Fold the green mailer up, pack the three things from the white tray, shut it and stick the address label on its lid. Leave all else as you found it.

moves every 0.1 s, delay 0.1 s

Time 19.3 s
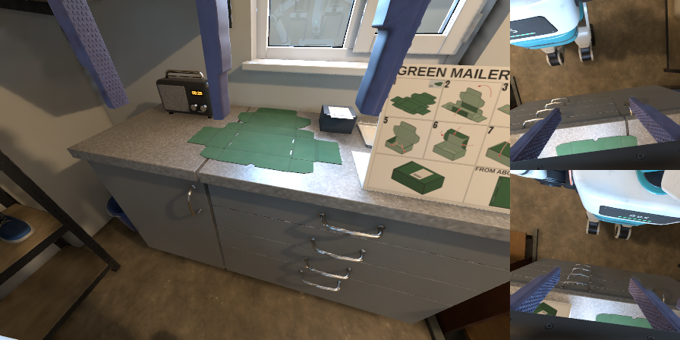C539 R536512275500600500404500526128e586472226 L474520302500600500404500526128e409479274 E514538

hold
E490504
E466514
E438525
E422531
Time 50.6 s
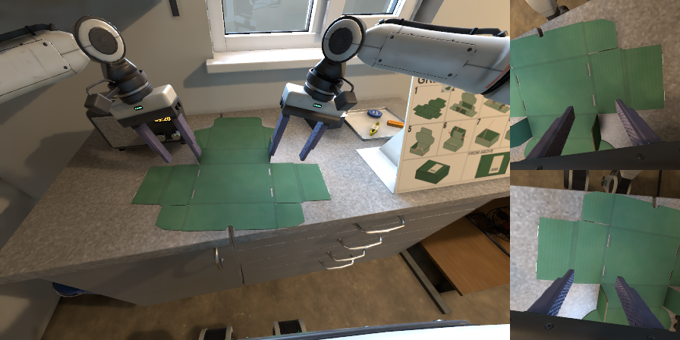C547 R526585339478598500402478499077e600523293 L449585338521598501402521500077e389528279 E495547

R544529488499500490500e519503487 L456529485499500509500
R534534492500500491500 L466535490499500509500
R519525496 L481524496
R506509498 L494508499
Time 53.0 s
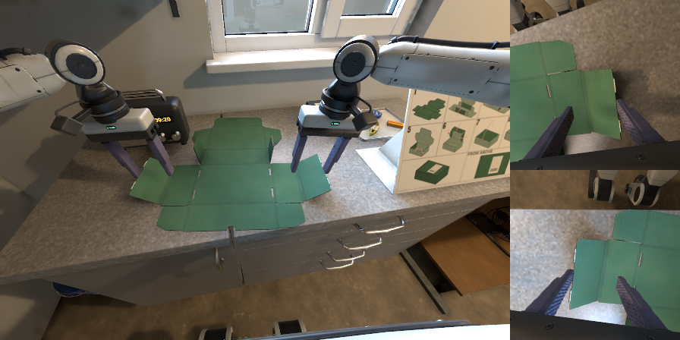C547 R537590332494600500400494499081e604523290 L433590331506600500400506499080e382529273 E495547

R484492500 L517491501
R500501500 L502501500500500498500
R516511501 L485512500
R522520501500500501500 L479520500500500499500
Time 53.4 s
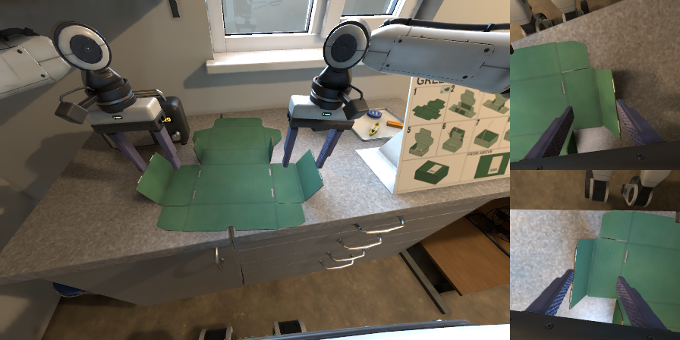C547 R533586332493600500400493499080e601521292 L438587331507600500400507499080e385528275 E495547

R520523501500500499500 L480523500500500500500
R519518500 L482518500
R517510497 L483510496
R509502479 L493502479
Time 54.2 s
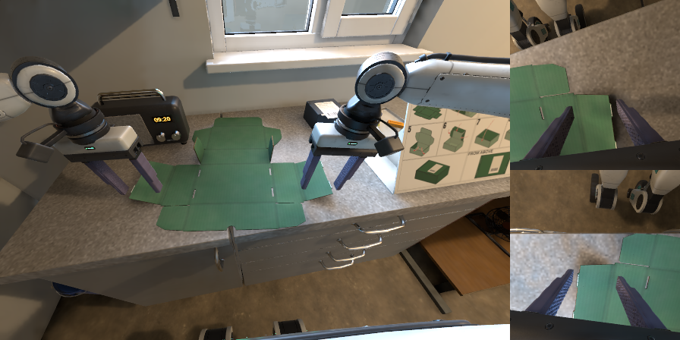C547 R543594318493600501400493499080e614524282 L428594317507600500400507499080e373531261 E495547

R467508477 L534508479
R458513488 L542513490
R458514495 L543514496
R473509498 L527509498
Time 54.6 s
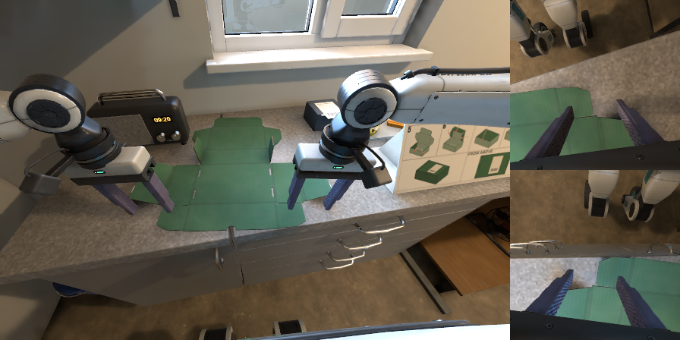C547 R528598306494600500400494499080e603524291 L443598306507600500400507499080e377532266 E495547

R490503499 L509503500
hold
hold
R502506502 L501506500
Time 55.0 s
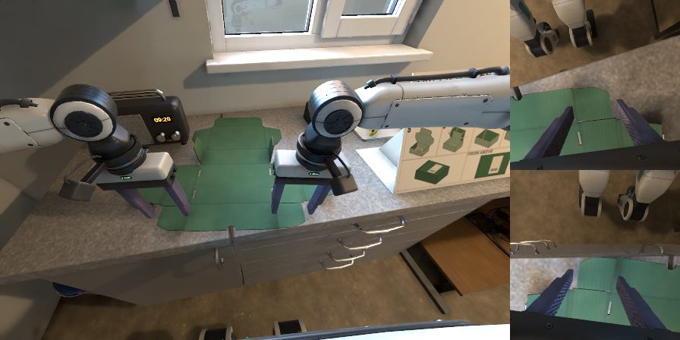C547 R523600306494600500400494499080e601524293 L448600305507600500400507499080e378532268 E495547

R503511502e503502499 L503510500
R498508501 L507508500
R492502500 L510503501
R491501500 L509502500
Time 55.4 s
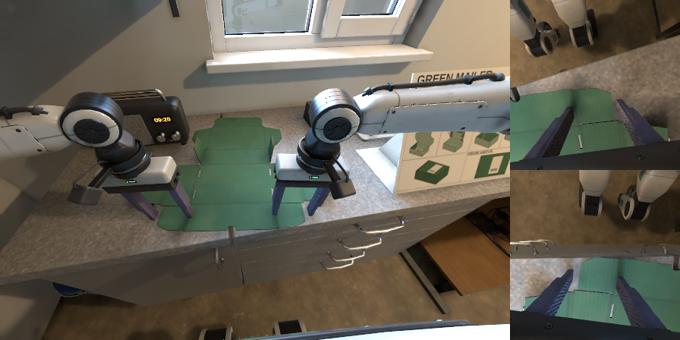C547 R523603307494600500400494499081e600525294 L449603306506600500400506499080e380533270 E495547

R494501500 L506501500
R496499500 L504499500
R497496500 L504496500
R496489500500499503500 L504490500
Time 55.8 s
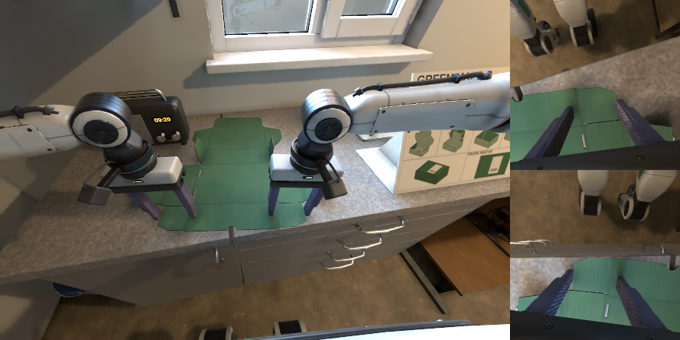C547 R522603307495600500400495499081e599525294 L451602305505600500400505499080e380533271 E495547

R495483500500499504500 L505484500500501497500
R492481500500500505500 L508481500500501495500
R492482500500500505500 L508482500500500494500
R500493500500500506500 L501493500500500494500
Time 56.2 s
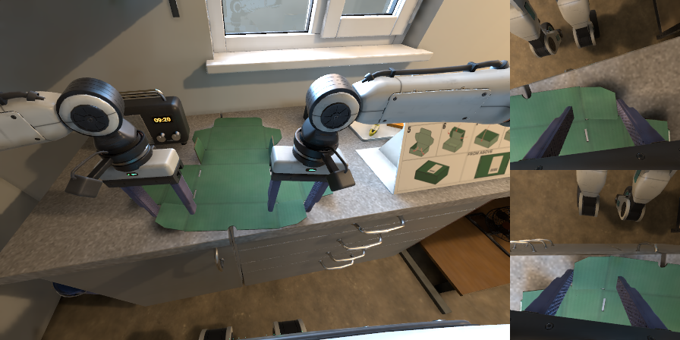C547 R521597307492600500400492499081e600523293 L452597305508600500400508499081e380531270 E495547

R508506500500500506500 L492505500500500494500
R510515500500500505500 L490515500500500495500e488506484
R505518500500500503500 L494519500501500497500
R498513500 L502512500
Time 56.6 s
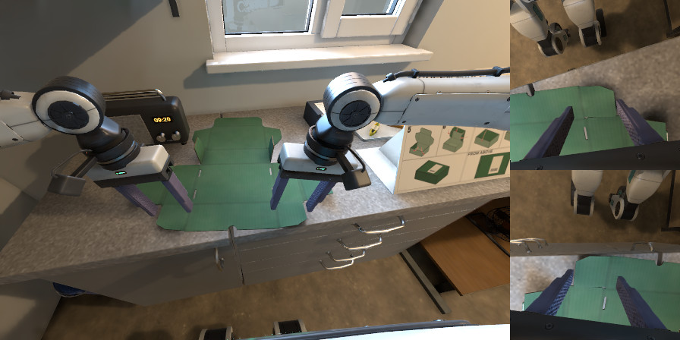C547 R523598307484599500401484499080e606526289 L450598305516599499401516499080e376533265 E495547

R493503500500500502500 L506503500500500498500
R494492500500500508500 L507492500500500492500
R495483500499500515500 L505483500500500485500
R493479500499500519500e527504476 L507479500500501482500
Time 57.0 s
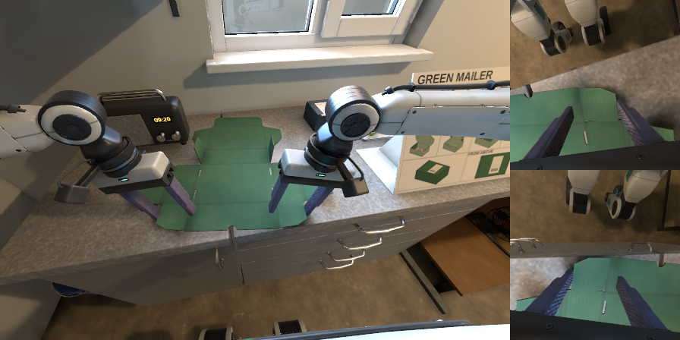C547 R521599306476597499403476499081e612529285 L451598305524597500403524499080e373535260 E495547

R491479500500500519500e525505476 L510480500500501481500
R486481500500500519500 L515482500501500480500
R484484499499500518487 L516484501501500482488
R482489499500500511500 L518488501500500489500
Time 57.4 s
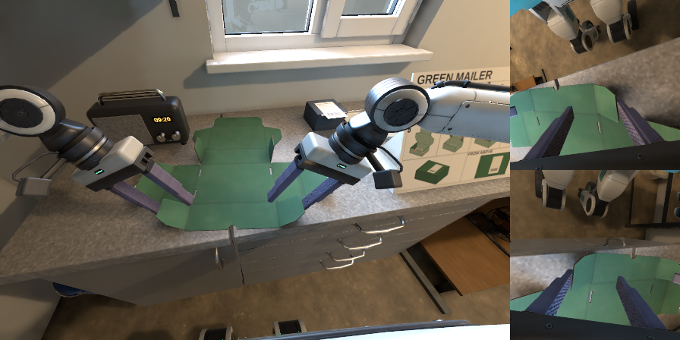C547 R518591307453588499412453499080e619531278 L455591305547588500412547499080e369537253 E495547

R481494500500500504476 L519494501500500496476
R479499500500500497500 L520500501500500503500
R479504500500500493469 L521504501500500507471
R480509500500501493500 L520509500500500508500
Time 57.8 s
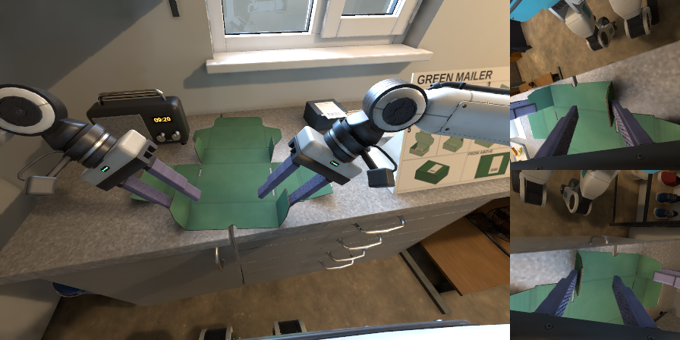C547 R510588306447585499415447499056e616532281 L463588306553585500415553499056e370537256 E495547

R481513500501501493500 L519514500500500507500
R483516499501500494500 L517516500500500505500e514496520
R486518499500500496500 L513518500500500504500e512498516
R491516500500500498500 L509516500
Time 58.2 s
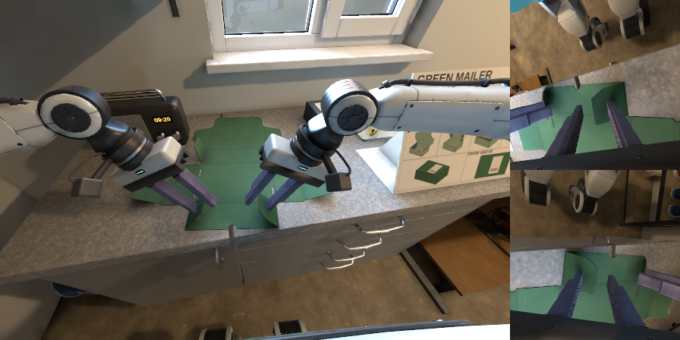C547 R501593306456590499410456499046e604529291 L471593306544590500410544500044e377535267 E495547

R495513500 L506513500
R498508500 L502507499500500500500
R501502500500500500500 L500502499500500501500
R506493499500500496500e498490500 L494493499499500504500
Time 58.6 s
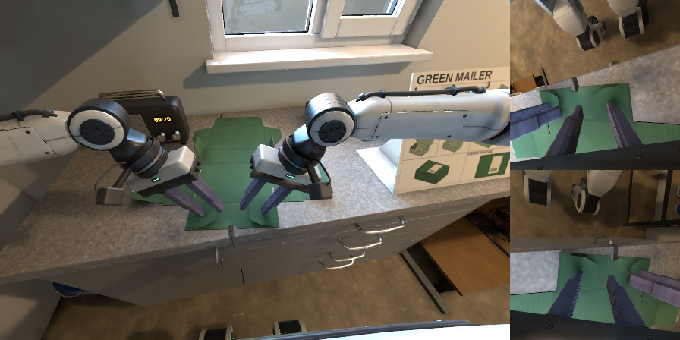C547 R499598307458591500409458499046e601531294 L474598306542591501409542500044e379536270 E495547

R514484498500500492489e497481499 L486484497499500508489
R522486497500500485500e490477502 L477486497500500515500
R528496497501500479473e481477506 L472496496500500521473
R529503498506500479500e481479505 L471503497505499521500
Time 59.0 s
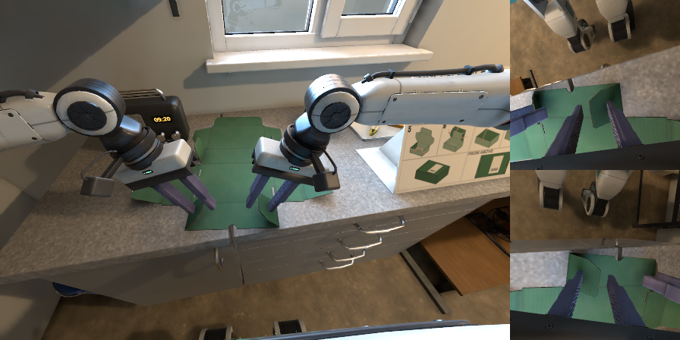C547 R506593305475597500403475499026e596521295 L466593305525597500403525499038e382529273 E495547

R528507498510501482490e487482502 L475505498510499517472
R516505499508501490481 L485503498507500510500
R505503501503500497500
hold
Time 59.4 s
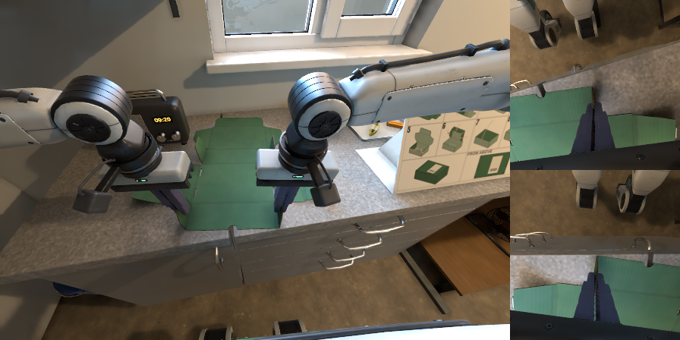C547 R515594305495599510400495499002e593517296 L458594304505599510400505499002e383526273 E495547

R500502502499500500500 L499503501
R500501503493500500500 L499501503493501500500
R500498506485500499500 L499499505485500500500
R500495510476500499500 L499495508475500500500
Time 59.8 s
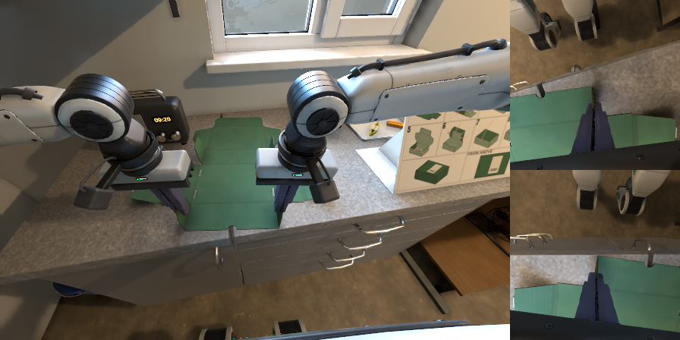C547 R515595305495600505400495499002e593518296 L458594304505600506400505499001e384526274 E495547

R500494512469500499500 L499495511468501500500
R500495512467500499500 L499496512467501500500
R500497512470500499520 L500498511470500499520
R500499507482500500500 L500500507482500499500
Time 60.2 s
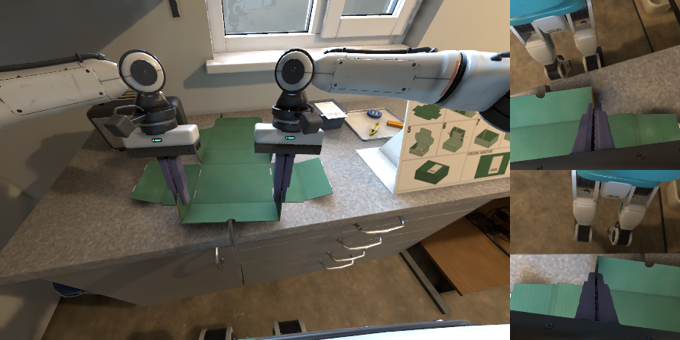C547 R515591309496593463400496500002e585525301 L458591309505593463400504497001e397529285 E495547

L500502502494501500500
R500502500500501500500
L500500501501500500500
R499501501500500500500 L500500501
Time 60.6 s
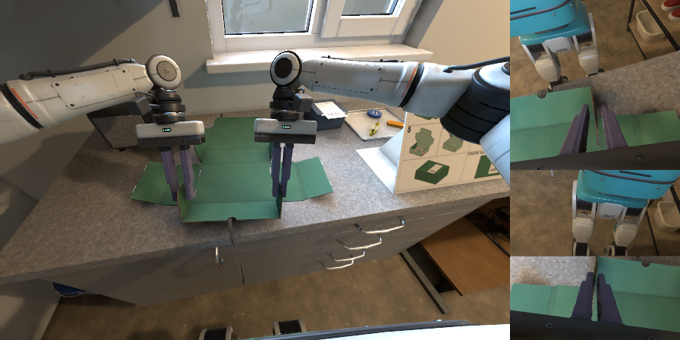C547 R515591311496585448400496501019e579529303 L458591310505585448400504497021e404532289 E495547

R499497500502499501508 L500500502
R498480500510493504500e509482495 L500499513503500498500
R496462501519485507510e515468490 L501498525507501495497
R489466498521478509500e508472492 L503499530509500493500
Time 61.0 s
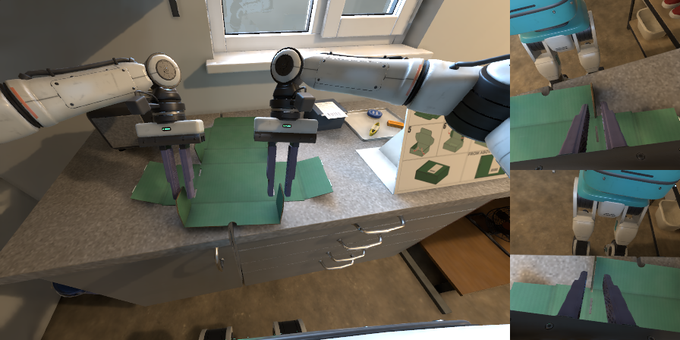C547 R514588311496588453400493497030e581526302 L458591312506586450400505497021e404532289 E495547

R481481494518473509511e499483496 L505501530511499491500
R476494492515470508500 L508504527512498489496
R473500490513469507510 L510505522513497487491
R472504490512469506500 L512506517513496487500
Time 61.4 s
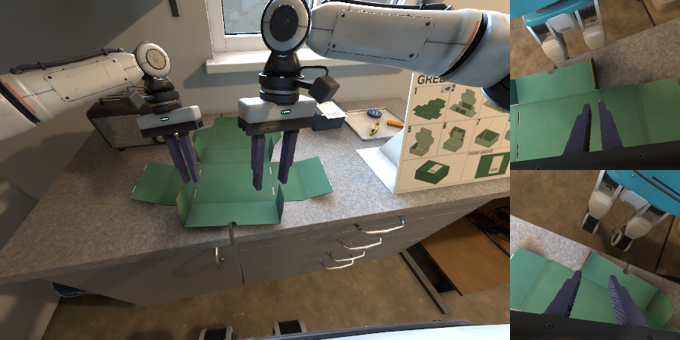C547 R507578309496598479411487456051e581517300 L460591325519591463402519498014e403532289 E495547

R472506491512468504507 L512506515512495487500e479506487
R473509492511468502500 L513505514512495487500
R473512494510468499507e471498504 L513506513512496486491
R473514495510467498500e468499503 L512508513511496486500
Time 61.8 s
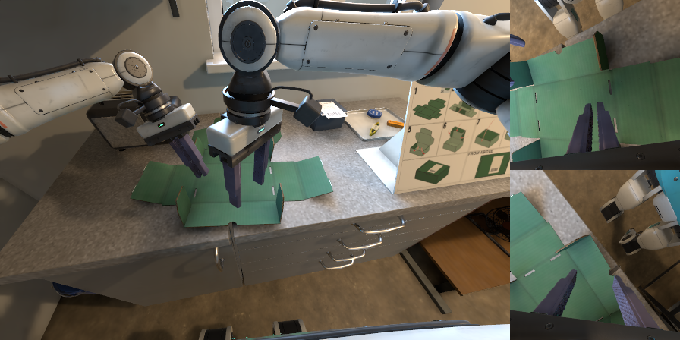C547 R495580305497600496443495418068e572517302 L466594332539590482408539497009e395535284 E495547

R473515496510468497505e468501502 L511511513511495487500
R477523496510471497500e471504501 L509518509509496491500
R480529497510476497500 L505523504505498495500
R488521498506486499500 L502517502
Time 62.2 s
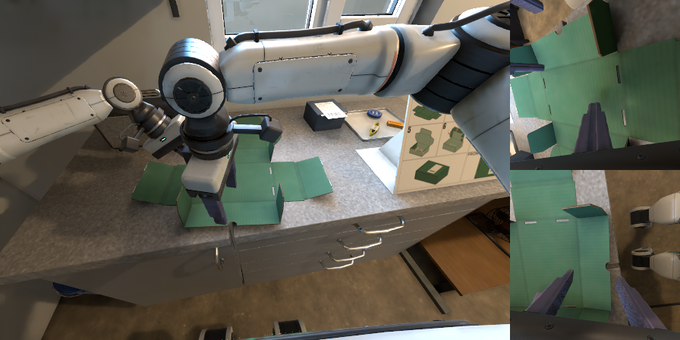C547 R484588304501599510488510401080e558518303 L471599337555583499417555499000e388543278 E495547

R496508500502495500500
hold
hold
R501505503
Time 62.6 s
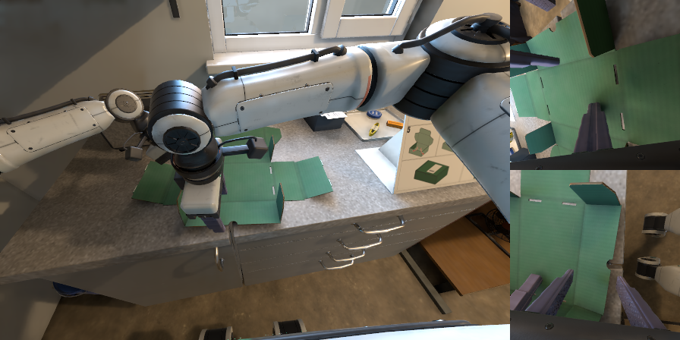C547 R480594303501599516502516401080e554520304 L471601338557582500418557500000e387545278 E495547

R503510505499499500500
R503514504
R501516503
R500511507501500500500
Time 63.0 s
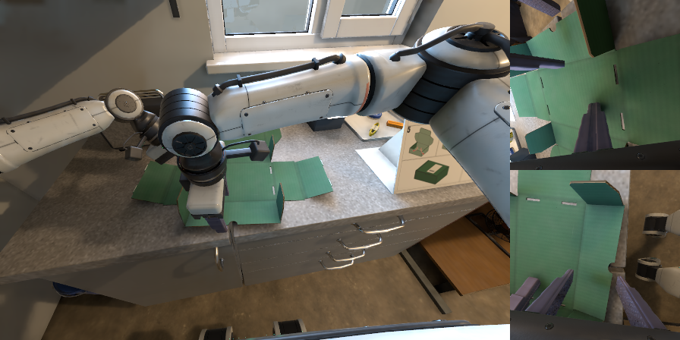C547 R481597305500599515503515401080e555522305 L471601338557582500418557500000e387545278 E495547

R499503512502500501500
R499495512502500501500
R500489509502500501500
R500483510503500503500
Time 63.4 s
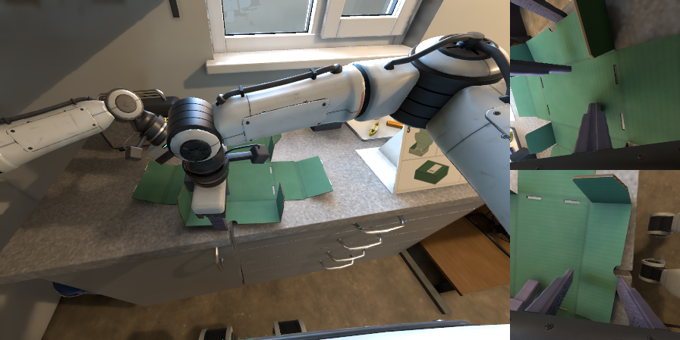C547 R481599308500599517503517401080e555523305 L471601338557582501418557500000e387545278 E495547

R500481512503501505500
R500480515504501507500
R499480518504500508500
R499483521501500507500
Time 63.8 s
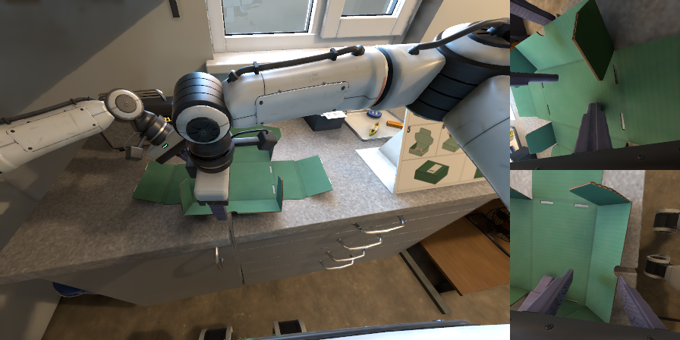C547 R481591312492597521501522402080e563520304 L471601338558582501418558500000e387545278 E495547

R499488523497500507500
R499495523492500507500e514509501
R499501521487499506500e510514502
R499507517485497506500e509518502
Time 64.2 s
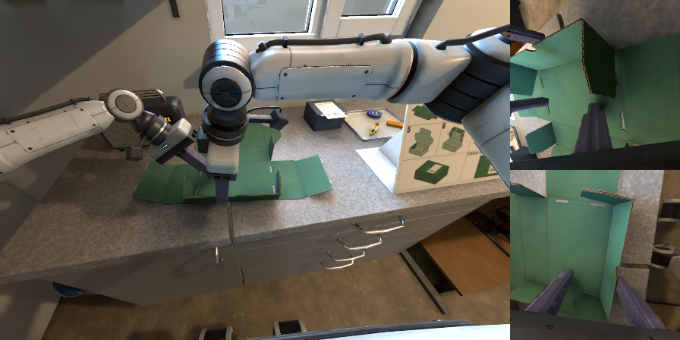C547 R481587320482598513501513401080e568524305 L471601339558582501418558500000e387545278 E495547

R499513513486497506500
R500523508492499504500
R500530503
R500531501
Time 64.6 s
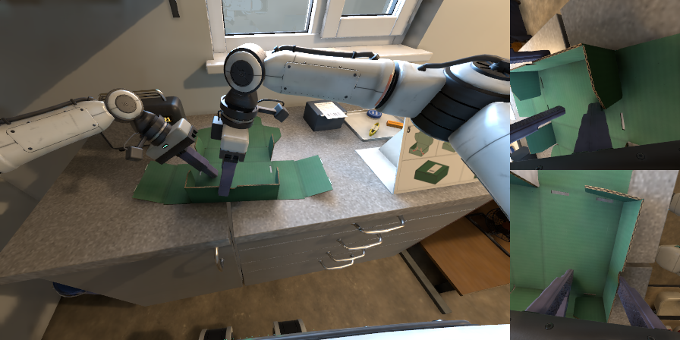C547 R481592324475597495504496400080e569530305 L471601338558582501418558500000e387545278 E495547

R500527502501500500500 L498505498499501501530
R501517502 L491486502502505502500
L484464507506511504540
L481453512512519506540
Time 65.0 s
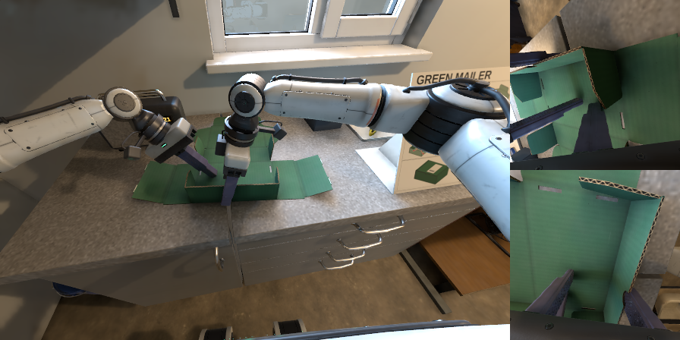C547 R481601324474597496504497400080e570536305 L469599338557582501418557503000e387544277 E495547

L481459514515527507540
L483468515516530507538
L487475515517531507538e514483511
L492486515517531506500e515487512
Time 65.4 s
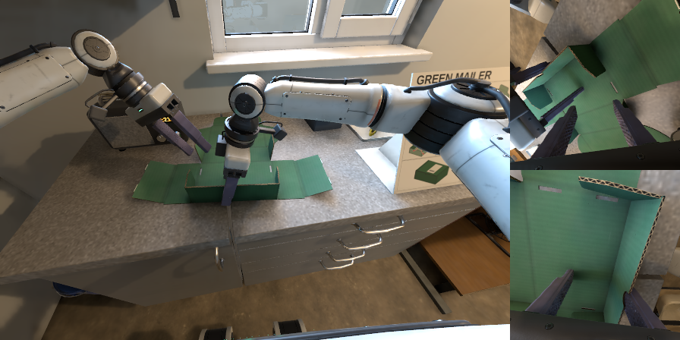C547 R481602324474597497504498400080e570536305 L462581344550587500422545544076e391536281 E495547

L495496516516532506516e516493511
L498502516515532506500
L499506516514532506515
L500512514512531510500
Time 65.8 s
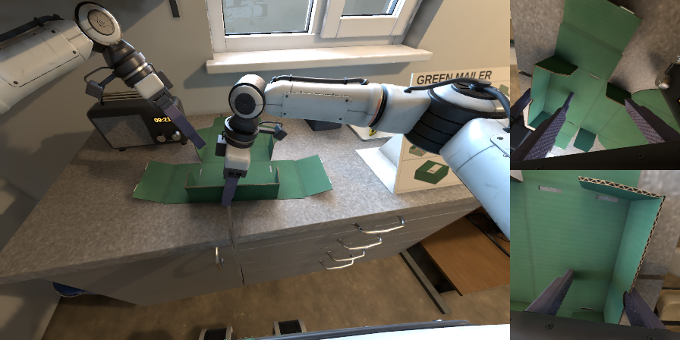C547 R481602324474597497504498400080e570536305 L459577351542591499451523584111e398532286 E495547

L500520513510527517500
L501529509505517525500
L500534504501507530500e539494515
L499531502501502521500e525499509
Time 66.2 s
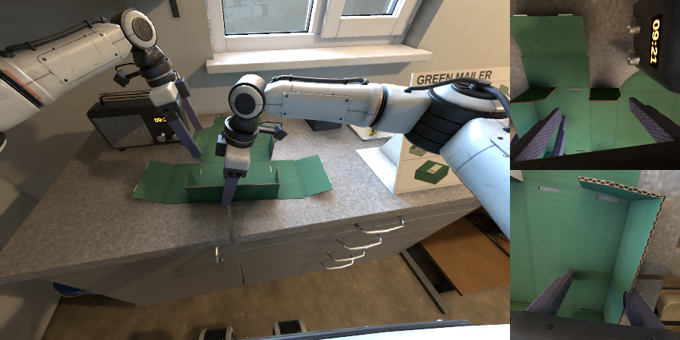C547 R481602324474597497504498400080e570535305 L459586356518598499485504599126e410531292 E495547

L499524501e507503503
L498514500500499501500e499506500
L500504500e500502500
hold
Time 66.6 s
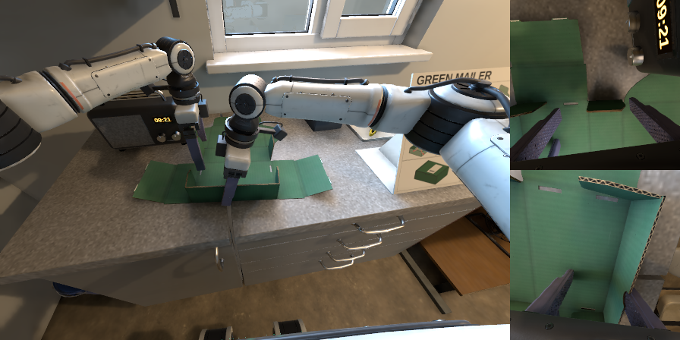C547 R481602324474597497504498400080e571536305 L459596356499600500486500599126e417532295 E495547

hold
L500500501
hold
L500501501
